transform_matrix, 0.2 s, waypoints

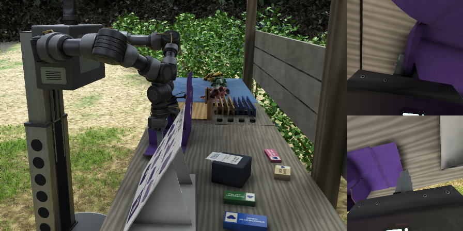R 532 -264 69, 1 -1 -100, 7 -100 1, 0. L 521 154 19, 29 2 -96, 8 -100 1, 9. Base. Camera 862 -1569 562, -20 94 -27, 98 21 1
right matrix: 0.997 0.073 0.009 0.532 0.073 -0.997 -0.006 -0.264 0.008 0.006 -1.000 0.069; gripper: 0.000
left matrix: 0.952 0.082 0.294 0.521 0.080 -0.997 0.019 0.154 0.294 0.006 -0.956 0.019; gripper: 0.009
base: 0.000 0.000 0.000

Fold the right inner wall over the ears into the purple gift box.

right matrix: 0.997 0.075 0.006 0.533 0.075 -0.997 -0.003 -0.277 0.006 0.003 -1.000 0.031; gripper: 0.001
left matrix: 0.937 0.073 0.343 0.523 0.069 -0.997 0.024 0.155 0.344 0.001 -0.939 0.012; gripper: 0.000
